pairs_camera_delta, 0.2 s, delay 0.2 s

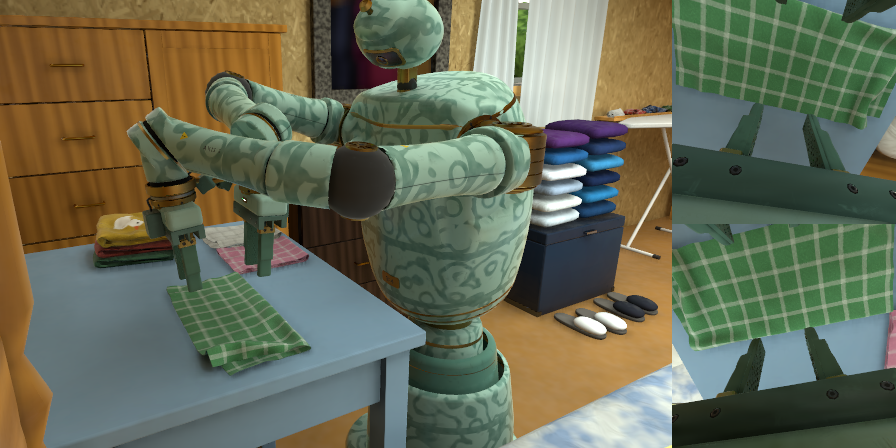R -128 63 811, -7 96 26, -51 -26 82, 46. L -224 81 762, 9 94 33, 50 24 -83, 46. Base. Camera 1204, -1 -95 -30

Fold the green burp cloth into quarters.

R: position x=+1 y=+38 z=+8 rotation rx=-0.4 ry=+0.1 rz=-0.1 | L: position x=+2 y=+35 z=+7 | base forward=+0 left=+0 turn_left=+0.0
